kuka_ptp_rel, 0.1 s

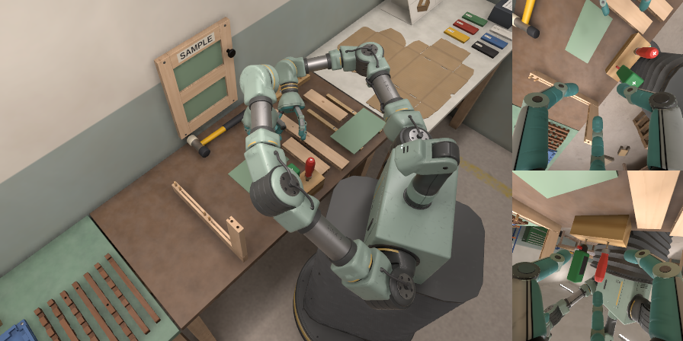R joints 98 64 -107 88 -57 104 -30, 406 -265 155, -37 81 -47, -93 -31 19, 89, tips 0 -53 147, 45 26 147, -45 26 147. L joints 126 -3 -97 65 -95 121 -117, 462 -84 329, 0 0 -100, -81 -58 0, 65, tips 0 41 146, 35 -20 147, -35 -20 146. Torso joints 276. Base. Camera 227 551 1233, 20 -50 -84, -94 -33 -3

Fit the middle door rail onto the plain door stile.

R: PTP_REL {A1 -0.04, A2 -0.11, A3 -0.01, A4 -0.14, A5 0.01, A6 0.04, A7 -0.04}
R: GRIP(89.0)
L: PTP_REL {A1 -0.05, A2 -0.01, A3 -0.06, A4 -0.13, A5 -0.01, A6 0.01, A7 -0.14}
L: GRIP(65.2)
SET_base({forward -1.3, left -1.2, turn_left -2.08})
